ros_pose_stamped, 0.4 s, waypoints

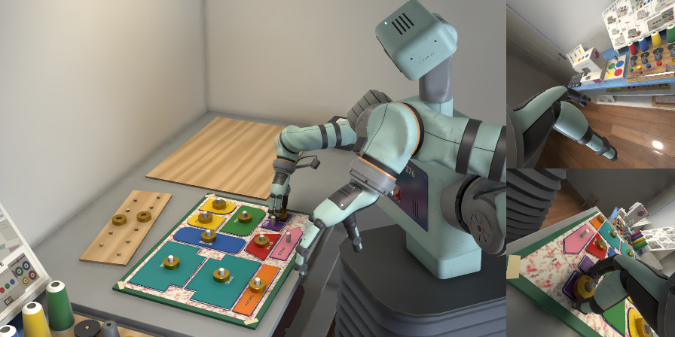R 200 -429 22, 0 0 -100, 71 70 0, 39, tips 13 12 104, 20 64 105, 6 64 105. L 410 291 393, -1 0 -100, -98 -18 0, 81, tips 13 10 103, 18 -89 104, 3 -90 105. Base. Camera 744 933 885, -29 -85 -44, -95 32 0
right_pose: {position: {x: 0.1996, y: -0.4294, z: 0.0224}, orientation: {x: 0.385, y: 0.923, z: 0.000, w: 0.001}}
right_gripper: {position: 0.0394}
right_thumb: {thumb_x: 0.0133, thumb_y: 0.0118, thumb_z: 0.1044}
right_index: {index_x: 0.0204, index_y: 0.0639, index_z: 0.1052}
right_middle: {middle_x: 0.0057, middle_y: 0.0638, middle_z: 0.1049}
left_pose: {position: {x: 0.4099, y: 0.2909, z: 0.3933}, orientation: {x: 0.767, y: -0.641, z: -0.003, w: 0.000}}
left_gripper: {position: 0.0806}
left_thumb: {thumb_x: 0.0127, thumb_y: 0.0104, thumb_z: 0.1033}
left_index: {index_x: 0.0178, index_y: -0.0891, index_z: 0.1043}
left_middle: {middle_x: 0.0034, middle_y: -0.0895, middle_z: 0.1052}
base: {forward: 0.0000, left: 0.0000, turn_left: 0.000}

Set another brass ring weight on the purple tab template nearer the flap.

right_pose: {position: {x: 0.2063, y: -0.4317, z: 0.0544}, orientation: {x: 0.393, y: 0.919, z: 0.000, w: 0.001}}
right_gripper: {position: 0.0524}
right_thumb: {thumb_x: 0.0133, thumb_y: 0.0058, thumb_z: 0.1045}
right_index: {index_x: 0.0204, index_y: 0.0714, index_z: 0.1052}
right_middle: {middle_x: 0.0057, middle_y: 0.0713, middle_z: 0.1049}
left_pose: {position: {x: 0.4098, y: 0.2911, z: 0.3934}, orientation: {x: 0.767, y: -0.641, z: -0.003, w: 0.000}}
base: {forward: 0.0000, left: -0.0001, turn_left: 0.000}
